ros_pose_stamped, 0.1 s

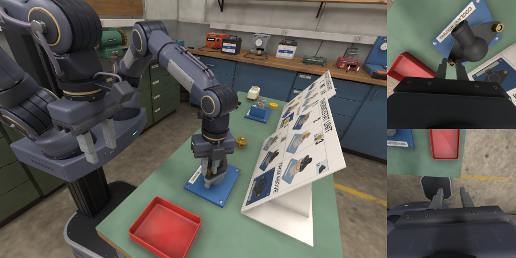R 371 -272 244, 0 0 -100, 0 -100 0, 40. L 564 -89 97, 0 0 -100, 81 58 0, 21. Camera 642 -484 493, -28 80 -54, 93 36 6
right_pose: {position: {x: 0.3714, y: -0.2719, z: 0.2437}, orientation: {x: 1.000, y: 0.000, z: 0.000, w: 0.001}}
right_gripper: {position: 0.0404}
left_pose: {position: {x: 0.5635, y: -0.0893, z: 0.0969}, orientation: {x: 0.457, y: 0.890, z: -0.001, w: 0.001}}
left_gripper: {position: 0.0211}

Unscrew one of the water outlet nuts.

right_pose: {position: {x: 0.3717, y: -0.2718, z: 0.2436}, orientation: {x: 1.000, y: 0.000, z: 0.000, w: 0.001}}
left_pose: {position: {x: 0.5636, y: -0.0888, z: 0.0963}, orientation: {x: 0.465, y: 0.885, z: -0.001, w: 0.000}}
left_gripper: {position: 0.0271}
